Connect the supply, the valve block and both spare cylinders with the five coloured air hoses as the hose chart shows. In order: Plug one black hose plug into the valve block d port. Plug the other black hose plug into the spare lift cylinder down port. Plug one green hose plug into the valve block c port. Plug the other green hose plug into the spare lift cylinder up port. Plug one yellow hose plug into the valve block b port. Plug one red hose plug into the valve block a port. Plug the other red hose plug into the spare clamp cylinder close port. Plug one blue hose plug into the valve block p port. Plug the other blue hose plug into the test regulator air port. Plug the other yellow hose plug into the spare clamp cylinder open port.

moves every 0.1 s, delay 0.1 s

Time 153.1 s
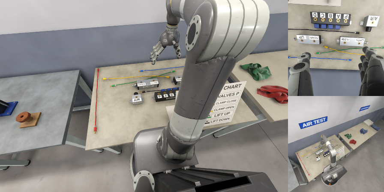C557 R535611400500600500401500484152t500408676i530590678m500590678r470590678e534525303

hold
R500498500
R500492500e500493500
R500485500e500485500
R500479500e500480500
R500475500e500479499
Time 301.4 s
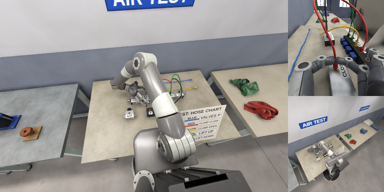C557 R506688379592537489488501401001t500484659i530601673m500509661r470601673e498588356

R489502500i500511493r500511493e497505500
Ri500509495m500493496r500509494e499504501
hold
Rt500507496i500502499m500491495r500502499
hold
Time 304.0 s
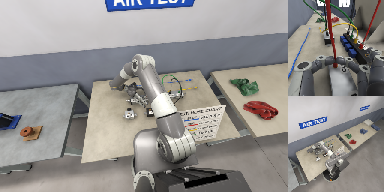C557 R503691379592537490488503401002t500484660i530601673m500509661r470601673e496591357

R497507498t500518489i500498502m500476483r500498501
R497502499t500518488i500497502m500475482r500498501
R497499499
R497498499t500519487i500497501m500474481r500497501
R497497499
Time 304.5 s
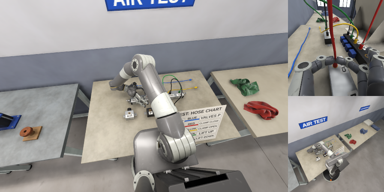C557 R504690378593537490489501401001t500484660i530597675m500509661r470598675e497590356

hold
Ri500499501m500474481r500499501
R498498500500500501500
hold
hold
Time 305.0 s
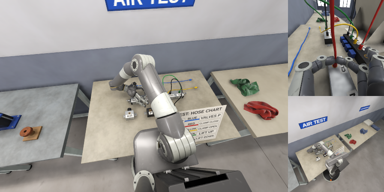C557 R503690378592537490489500401000t500485659i530596676m500509661r470595676e497590356

Rt500518488i500499500r500499500
R498499499t500515490i500503498m500478484r500503498
Rt500504494i500515491m500493492r500515492
Rt500492499i500517491m500510498r500527484
Rt500488500i500522486m500515499r500522486
R499499500t500487502i500518487m500517501r500515489
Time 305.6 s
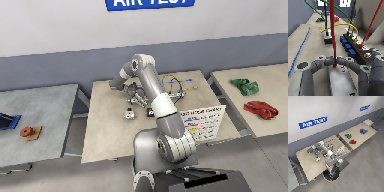C557 R503690378592537490489500401012t500480658i530612667m500515659r470619663e497590356

R500500500t500492500m500509501
R498499500500499500500t500497499
R494496500500497500500t500500499r500504496
R489493499500494500500
R485490496500491500500i500501499r500503497e492491493
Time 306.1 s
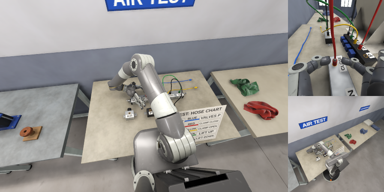C557 R500688378593537494493500400028t500473658i530624658m500525660r470622660e495588355

R480485491500488500500r500504496e490486490
R476480489500487500500r500503497
R473477497500489501500r500503497
R474479509500492503500
R481485520499496509500r500503497
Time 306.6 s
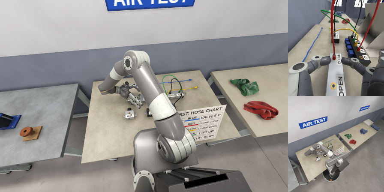C557 R487678378591540513514501401028t500473658i530625657m500525660r470621661e489578348

R488492526497499515500e525489507
R493494533497500517500e533491511
R495496537497500517500r500503497e532494511
R496497540498500517500e532497511
R499499541498500517500r500503497
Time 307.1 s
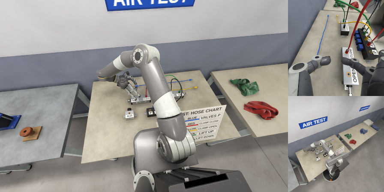C557 R482675395575565511515500401028t500473658i530625657m500525660r470619662e504574353

R504503540497500518500r500503497
R506507536497500518500r500506494
R507512529498500518500e541508511
R507517522498500518500e544511511
R507519517498500519500
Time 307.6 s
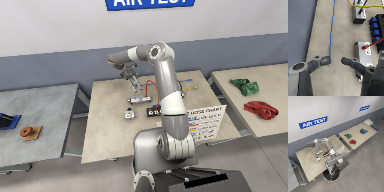C557 R484680413551586507514500401028t500473658i530625657m500525660r470618662e523578358

R505520512498499519500
R504519508498499518500
R503519506497500518500
R502518505497500519500
R501518503497500519500e544522501
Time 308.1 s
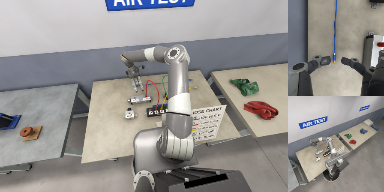C557 R485691418520598503515500401028t500473658i530625657m500525660r470619662e544585361

R501517502498500516500e538523500
R501517501499500513500e530521500
R500516500499500508500
R500513500499500504500
R500509500
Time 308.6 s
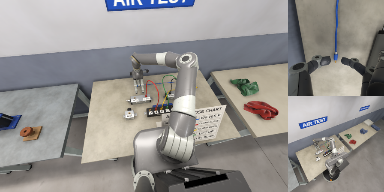C557 R484699418501600500515500401028t500473658i530625657m500525660r470619662e556594361

R500504500
hold
hold
hold
R501505500
R501511499
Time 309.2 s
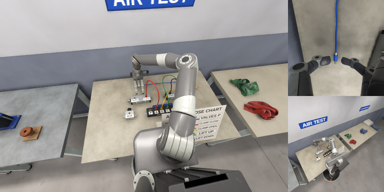C557 R484700418500600500515500401028t500473658i530625657m500525660r470619662e556596361

R501517499500499500500
R501519499
R501516499
R500513500e502511501
R500509500
